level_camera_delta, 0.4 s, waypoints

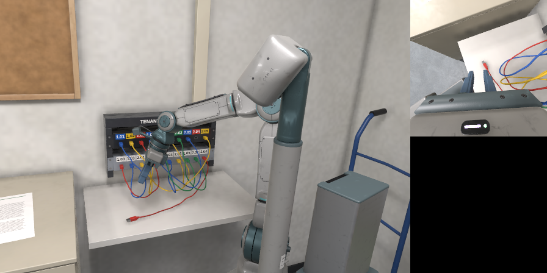R -194 475 1014, -42 91 -6, -14 0 99, 22. Base. Camera 660, 2 30 96, 100 -5 0

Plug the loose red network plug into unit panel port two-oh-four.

R477633522500453500500 B500500500
